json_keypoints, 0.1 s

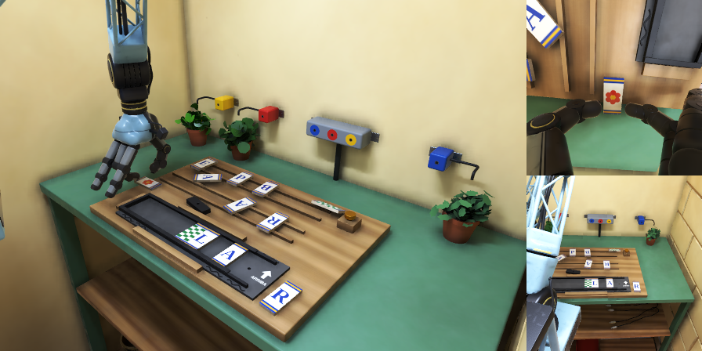R 476 240 868, 0 0 -100, -94 -34 0, 35, tips 0 -32 158, 30 121 160, 0 27 160, -30 122 160. Camera 231 -704 1330, 49 75 -45, 84 -55 1
{"arm": {"points": [475.7, 239.4, 988.2, 502.1, 248.9, 868.3, 449.9, 230.2, 868.2], "thumb": [0.0, -31.8, 157.8], "index": [30.3, 121.4, 160.0], "middle": [0.0, 26.9, 159.9], "ring": [-30.3, 121.7, 159.7]}}

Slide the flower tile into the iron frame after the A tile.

{"arm": {"points": [475.6, 240.7, 984.1, 500.8, 249.6, 864.0, 450.3, 231.7, 864.1], "thumb": [0.0, -31.3, 157.6], "index": [30.3, 125.0, 156.9], "middle": [0.0, 26.6, 159.8], "ring": [-30.3, 123.8, 157.8]}}
